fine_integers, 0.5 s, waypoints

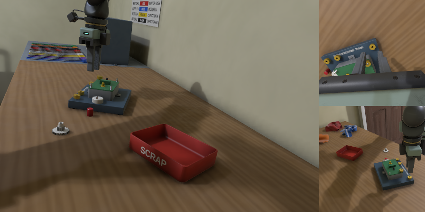R 594 432 88, 0 0 -100, 61 79 0, 27. Camera 449 -385 256, 42 85 -32, 91 -40 14
59434,43219,8845,10120,29728,-17,2663

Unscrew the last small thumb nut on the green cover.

60864,40529,9008,24456,19709,-41,2663
